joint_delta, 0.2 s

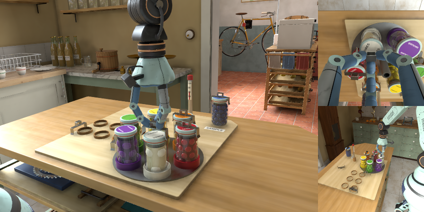R joints 30 13 122 3 41 -92, 346 -195 149, 1 0 -100, 50 87 0, 14, tips 0 -17 146, 16 9 146, -8 4 142. Torso joints 318. Base. Camera -143 -511 366, 81 51 -30, 52 -85 -4

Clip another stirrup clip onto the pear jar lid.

R500506503501492500486t500509496i492489494m503499499 B500500500
